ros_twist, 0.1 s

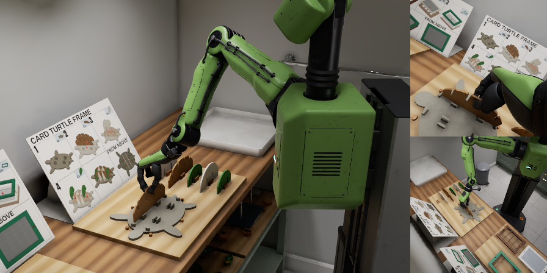R 465 -389 102, 9 12 -99, 92 -38 3, 1, tips 15 37 124, 23 54 125, 6 53 125, -10 43 56. Base. Camera 272 973 872, 1 -92 -40, -100 -1 0

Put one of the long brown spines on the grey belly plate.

twist: {linear: {x: -0.007, y: 0.001, z: 0.004}, angular: {x: 0.01, y: -0.02, z: 0.00}}
gripper: {position: 0.000}
thumb: {thumb_x: 0.000, thumb_y: 0.000, thumb_z: 0.000}
index: {index_x: 0.000, index_y: 0.000, index_z: 0.000}
middle: {middle_x: 0.000, middle_y: 0.000, middle_z: 0.000}
ring: {ring_x: 0.000, ring_y: 0.000, ring_z: 0.000}
cmd_vel: {linear: {x: 0.000, y: 0.000}, angular: {z: 0.00}}
